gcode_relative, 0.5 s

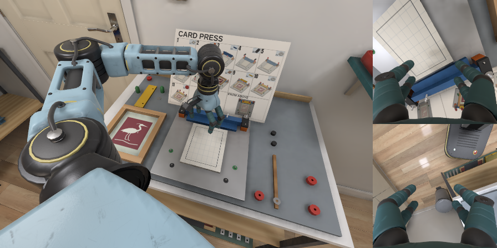R 336 -324 153, 0 0 -100, -13 99 0, 70, tips 19 -43 131, 19 43 131, -19 43 131, -19 -43 131. L 419 299 94, 1 -2 -100, 5 100 -2, 77, tips 19 46 131, 19 -47 131, -19 -49 132, -19 48 131. Base. Head 47 50. Camera 105 56 537, 44 47 -77, 73 -68 0

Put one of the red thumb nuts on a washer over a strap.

T1 G91 G1 X0.0 Y0.0 Z0.0 A0.0 B0.0 C0.0 S69.9
T2 G91 G1 X-40.7 Y-105.0 Z-2.6 A1.0 B-0.7 C-51.5 S38.4
T2 M100 (thumb) 0.0 -13.9 0.1
T2 M100 (index) 0.0 13.6 0.1
T2 M100 (middle) 0.0 15.7 0.1
T2 M100 (ring) 0.0 -15.4 0.1
